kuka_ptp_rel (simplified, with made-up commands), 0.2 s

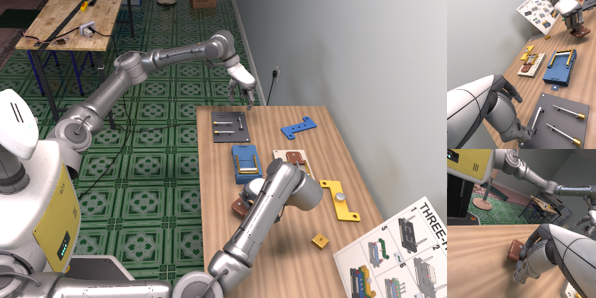R joints 86 20 -45 63 114 -97 -64, 637 80 46, -6 7 -100, -64 76 9, 1, tips 18 38 122, 19 63 124, 7 48 68, -11 46 61. L joints 52 87 -26 90 103 -77 -13, 630 522 113, 0 0 -100, -85 53 0, 37, tips 13 -14 134, 16 -87 136, 7 -47 80, -11 -43 72. Torso joints 465. Base. Camera 473 -526 870, 8 72 -69, 100 -4 7

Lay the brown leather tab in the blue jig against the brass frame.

R: PTP_REL {A1 2.99, A2 -1.28, A3 1.16, A4 -2.85, A5 0.45, A6 -1.18, A7 1.29}
R: GRIP(0.0)
L: GRIP(37.2)
